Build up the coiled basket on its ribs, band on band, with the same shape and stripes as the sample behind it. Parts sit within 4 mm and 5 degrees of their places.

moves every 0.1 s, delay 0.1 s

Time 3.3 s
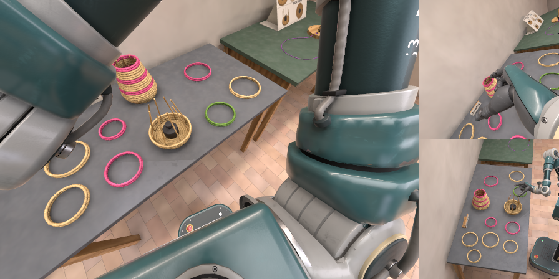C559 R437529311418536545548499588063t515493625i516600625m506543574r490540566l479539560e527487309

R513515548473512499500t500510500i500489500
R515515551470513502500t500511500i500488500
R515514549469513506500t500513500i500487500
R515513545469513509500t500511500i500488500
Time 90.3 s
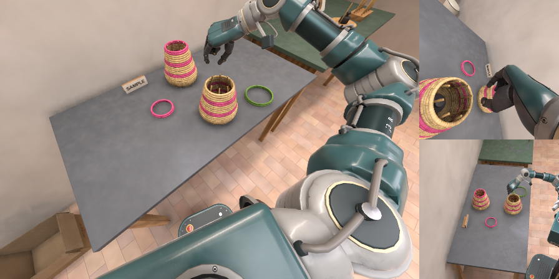C559 R498571375478593529403481488017t515525625i515569626m507544574r491540566l478539560e594552316

R448503489501515504500
R450511490501516504500
R455521491500515504500
R461528492500515504500e480506513
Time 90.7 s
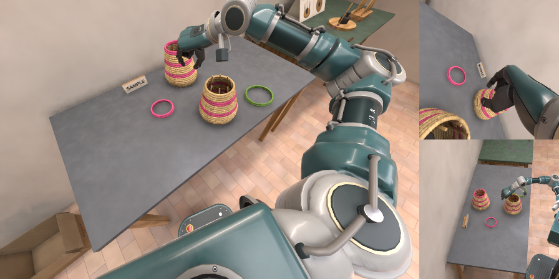C559 R477573371480592534404476510017t515525625i515569626m507544574r491540566l478539560e586552323

R468535493500514504500
R472537493501513503500
R476539494501512503500
R478539494500511503500
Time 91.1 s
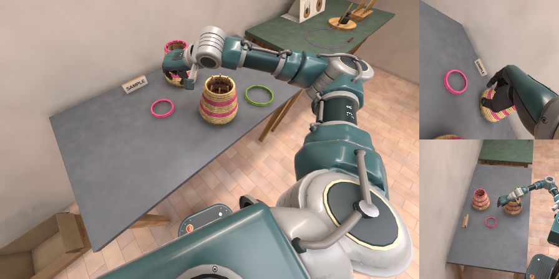C559 R464588368483591537409471529017t515525625i515569626m507544574r491540566l478539560e577556328

R480539495500511503500
R480538495500512502500
R479538495501511502500
R480536496501510502500
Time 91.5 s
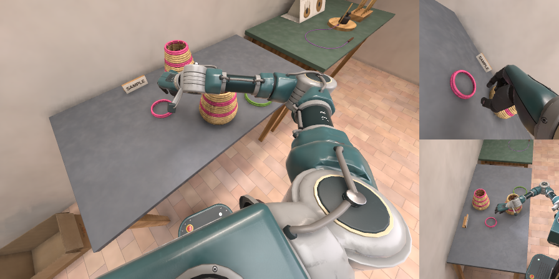C559 R456604367486591539416468544017t515525625i515569626m507544574r491540566l478539560e568568330

R484529496501509502500e481523499
R489520497500506502500
R494511497500503501500
hold
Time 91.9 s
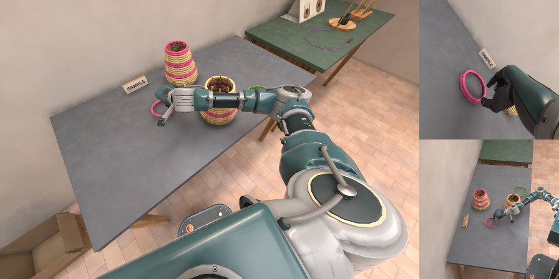C559 R450616366487591540422466553017t515525625i515569626m507544574r491540566l478539560e560579330

hold
hold
hold
R500509499
R500518499t500503500i500497500
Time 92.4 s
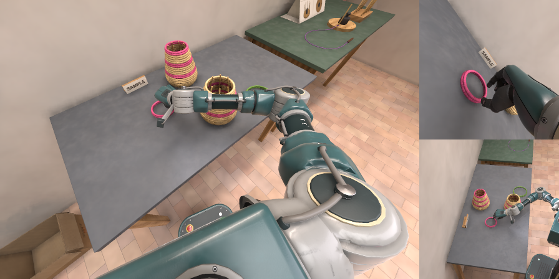C559 R450617366488591540423466553017t515525625i515569626m507544574r491540566l478539560e559580330

R499522499t500506499i500494499m500499499l501500499
R499520499t500503500i500497500m500499500l501500500
R501514498t500505500i500494500
R502508497
